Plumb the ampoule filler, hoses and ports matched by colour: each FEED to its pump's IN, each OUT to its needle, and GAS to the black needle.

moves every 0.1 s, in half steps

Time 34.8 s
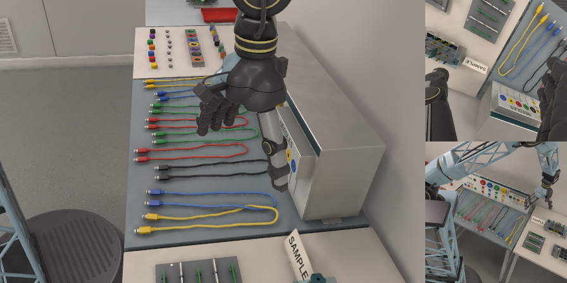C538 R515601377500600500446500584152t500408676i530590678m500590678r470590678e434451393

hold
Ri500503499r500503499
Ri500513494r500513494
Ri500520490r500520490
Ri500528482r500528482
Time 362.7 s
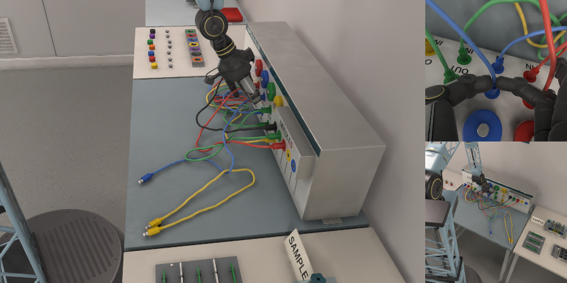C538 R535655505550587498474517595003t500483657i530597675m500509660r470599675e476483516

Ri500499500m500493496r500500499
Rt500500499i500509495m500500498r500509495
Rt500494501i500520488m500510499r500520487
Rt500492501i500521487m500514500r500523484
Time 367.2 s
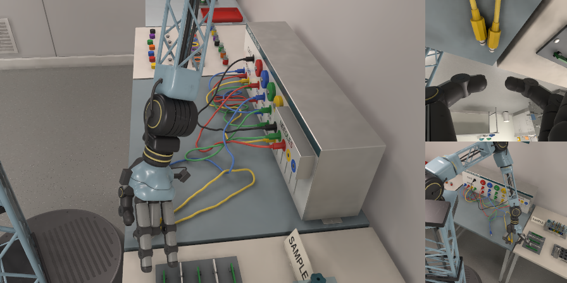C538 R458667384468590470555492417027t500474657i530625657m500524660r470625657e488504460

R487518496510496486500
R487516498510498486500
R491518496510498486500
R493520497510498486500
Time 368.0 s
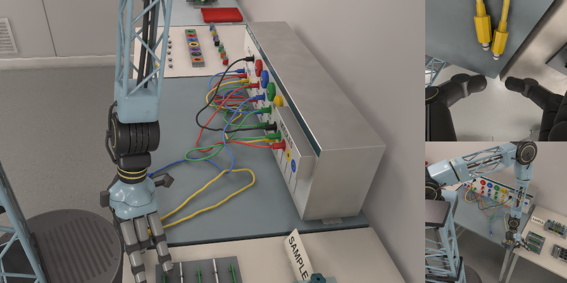C538 R456677383490598483557491418027t500474657i530625657m500524660r470625657e470495410

R519514513506498491500
R530506521
R537502526
R542502529t500501501i500499501
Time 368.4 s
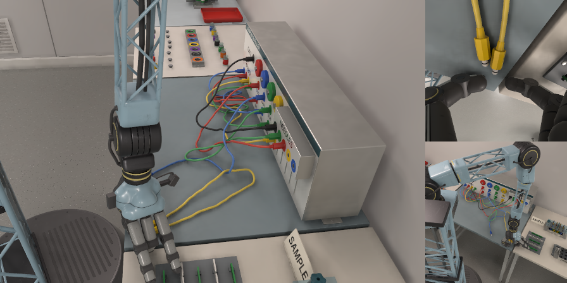C538 R460679386494599485555491417027t500474657i530624658m500524660r470625657e469495406

R553502533500492502500
R555504532499486506500i500499500
R549504531498478513500
R544504526495470517500i500503497
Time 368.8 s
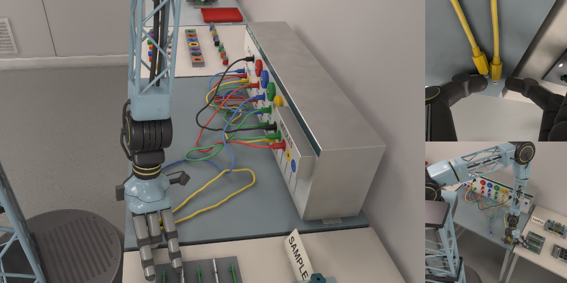C538 R464678389491598483544489411025t500475658i530622659m500524660r470625657e475496418

R541506523496464521500t500499500i500504496
R541506521496462523500i500505496
R542506518494460523500i500503498
R542506517495458525500i500502498
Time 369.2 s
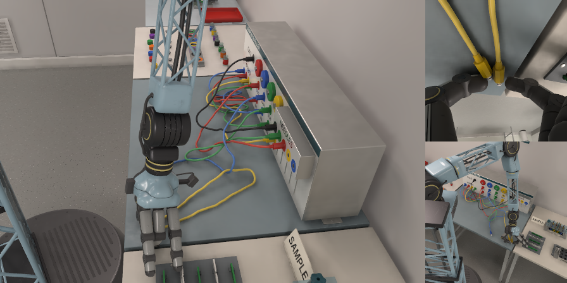C538 R464678391480595477540487409025t500475657i530623658m500524660r470625657e486504447

R544506516495456527500t500498501i500504496e524566658
R544506516496456531500e514576650
R546508516496456533500e502582642
R544508516501454526500
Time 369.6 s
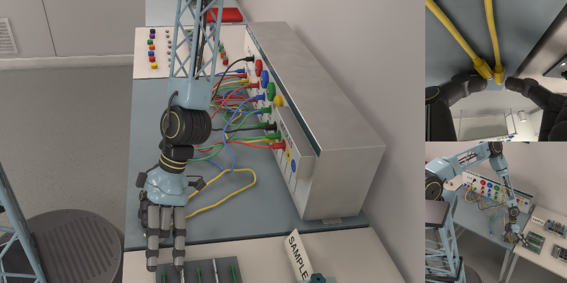C538 R465677391466589470539484409026t500474658i530623658m500524660r470625657e489519475

Rt500501500
Rt500500501
Rt500501500
R543506514
